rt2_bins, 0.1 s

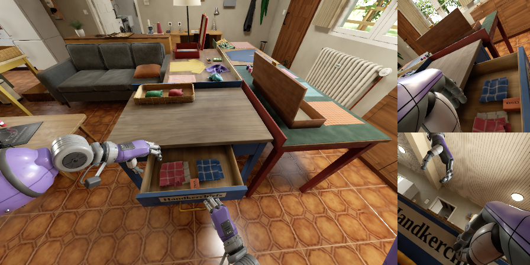R 337 -60 748, 79 27 -55, 52 18 84, 0, tips 15 42 124, 24 50 125, 6 51 125, -10 41 60. L 440 151 903, 10 -14 -98, -56 81 -18, 60, tips 15 -9 125, 21 -84 125, 4 -84 125, -13 -85 122. Base. Head -5 45. Camera 162 -7 1330, 70 -6 -71, -9 -100 0

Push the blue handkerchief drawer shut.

0 130 130 127 128 128 127 255 128 128 128 128 128 128 128 128 128 128 128 128 128 128 128 128 128 128 95 128 128 128 128 128 128 128 128 128 128 128 128 128 128 128 128 128
